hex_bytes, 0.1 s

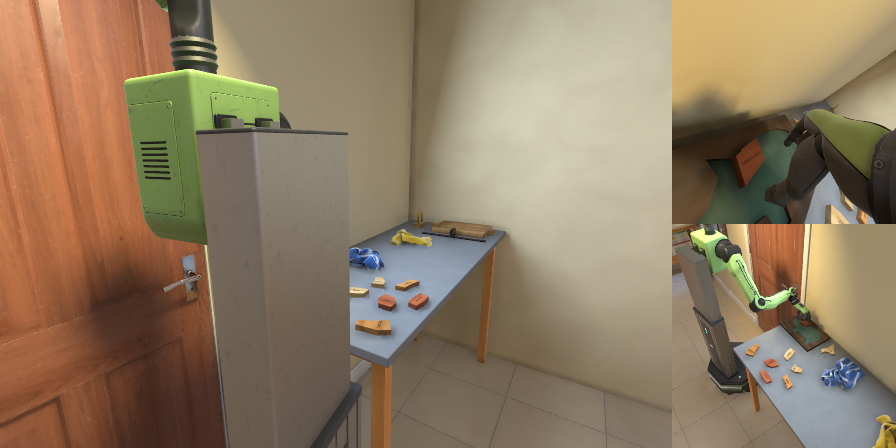R -221 456 1189, 23 97 9, 17 -13 98, 45, tips 15 5 124, 15 88 125, 6 44 74, -10 40 66. Base. Camera 1420, 0 23 97, 100 2 0

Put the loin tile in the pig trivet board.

7EB7E883881976A73386C800800800800800800800800800800800800800800800
